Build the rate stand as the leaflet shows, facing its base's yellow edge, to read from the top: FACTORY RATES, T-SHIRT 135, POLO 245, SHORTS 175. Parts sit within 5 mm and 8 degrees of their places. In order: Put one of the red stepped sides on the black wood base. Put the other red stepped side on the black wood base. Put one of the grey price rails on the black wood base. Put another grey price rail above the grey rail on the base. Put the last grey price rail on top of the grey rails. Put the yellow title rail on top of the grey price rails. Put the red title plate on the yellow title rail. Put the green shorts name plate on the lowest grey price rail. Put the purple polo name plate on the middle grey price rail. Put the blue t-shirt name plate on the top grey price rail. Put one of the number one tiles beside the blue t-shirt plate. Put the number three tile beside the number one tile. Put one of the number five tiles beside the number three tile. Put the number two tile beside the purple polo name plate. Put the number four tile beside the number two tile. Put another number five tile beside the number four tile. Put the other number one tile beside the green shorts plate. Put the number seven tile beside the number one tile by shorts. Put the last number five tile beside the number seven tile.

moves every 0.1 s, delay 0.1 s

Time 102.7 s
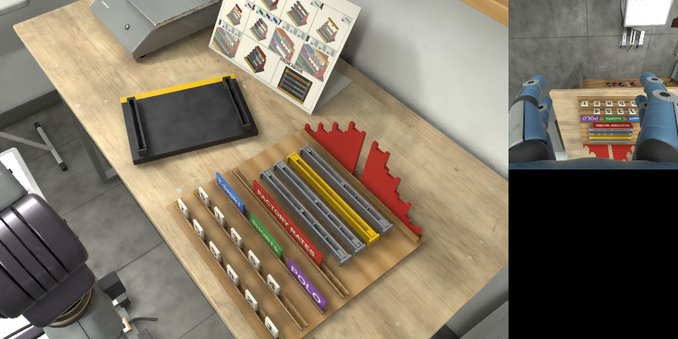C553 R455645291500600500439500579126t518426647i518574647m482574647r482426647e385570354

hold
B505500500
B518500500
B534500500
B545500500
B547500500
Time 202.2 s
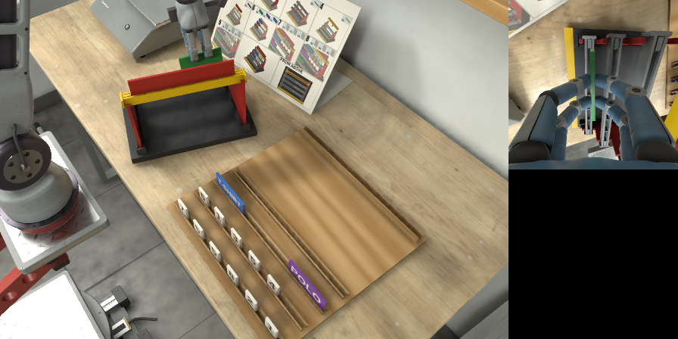C553 R467686480508599493531491405000t518492646i518508646m482508647r482491646e409574424

R499517500
hold
R500500500500500500500
hold
R500501500
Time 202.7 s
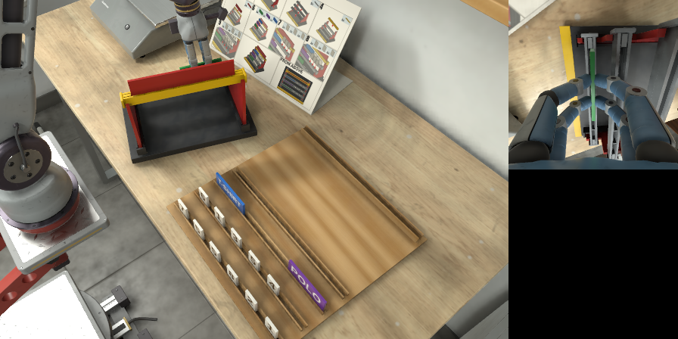C553 R467691480509599494529491405000t518492646i518508646m482508647r482491646e410575425

R500504501499500500500
R501508502
R501509502
R500508500
R498505499
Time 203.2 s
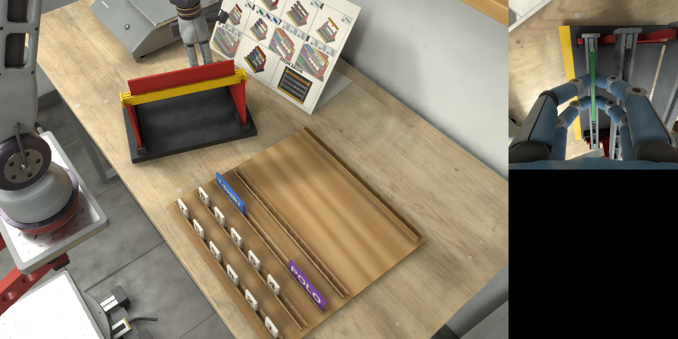C553 R467694481509599493529490405000t518492646i518508646m482508647r482491646e411577427

R496503499
R498503500499499501500
R501504501499499503500
R502506501499500504500
R503506500499501503500
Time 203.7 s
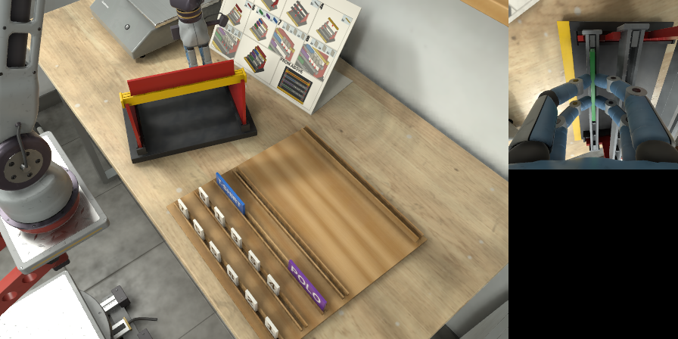C553 R467697481505599492530490405000t518492646i518508646m482508647r482491646e413578429

R502504501499500502500
R502502501
R501502500
hold
hold
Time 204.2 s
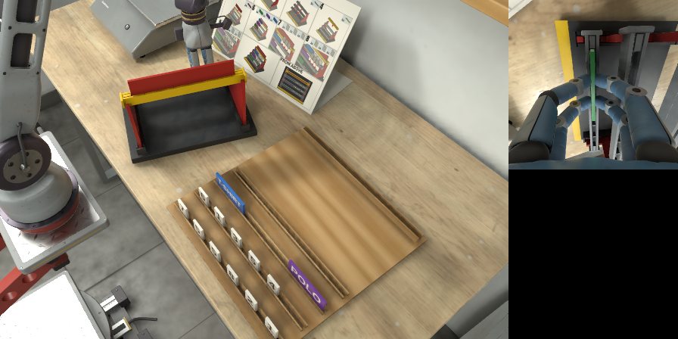C553 R467698481504599491530490405000t518492646i518508646m482508647r482491646e415579430

Rt500511495i500484492m500483492r500517492
Rt500504499i500494498m500494498r500506498
Rt500499500i500501500m500501500r500499500
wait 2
Rt500499500i500500499m500500499r500499500
Rt500497500i500502500m500502500r500497500
Rt500496500i500503500m500503500
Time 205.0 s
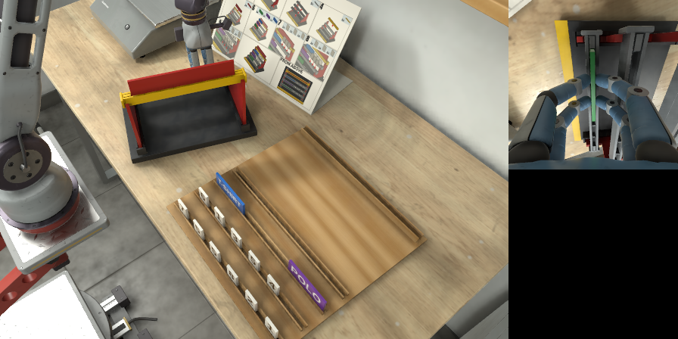C553 R467698481504599491530490405005t518490646i518510646m482510647r482489646e415579430

Rt500498500
Ri500502500m500503500
R500498500r500499500
R500489500
R500478500t500498500i500502500m500502500r500498500
